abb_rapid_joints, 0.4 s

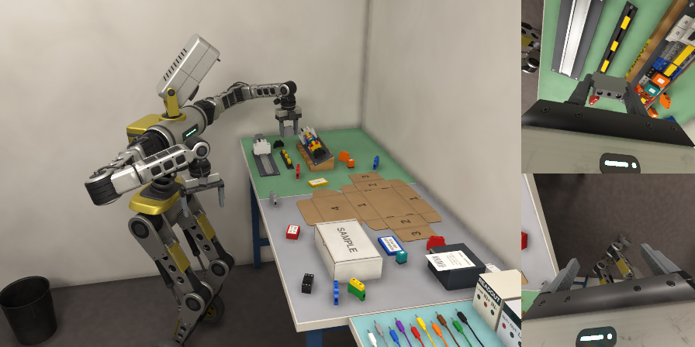R joints 108 79 -90 130 -76 101 -86, 311 -301 175, 0 0 -100, -67 -74 0, 110. L joints 76 88 -64 106 93 -101 -30, 354 453 155, 1 1 -100, 74 67 1, 55. Torso joints 398. Base. Camera 951 -1392 896, -34 83 -44, 93 36 -4
T_ROB_R: MoveAbsJ [107.5,79.3,-90.1,129.8,-76.3,100.8,-85.8], vmax, fine, tool0;
T_ROB_R: g_MoveTo 110.0;
T_ROB_L: MoveAbsJ [76.4,88.4,-64.2,106.0,92.6,-101.4,-29.9], vmax, fine, tool0;
T_ROB_L: g_MoveTo 54.6;
Set_torso [398.0];
Set_base [0.0,0.0,0.0];

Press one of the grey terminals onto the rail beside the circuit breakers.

T_ROB_R: MoveAbsJ [107.5,79.3,-90.2,129.8,-76.4,100.8,-85.8], vmax, fine, tool0;
T_ROB_L: MoveAbsJ [78.3,112.4,-71.0,120.3,98.1,-94.7,-50.3], vmax, fine, tool0;
T_ROB_L: g_MoveTo 44.6;
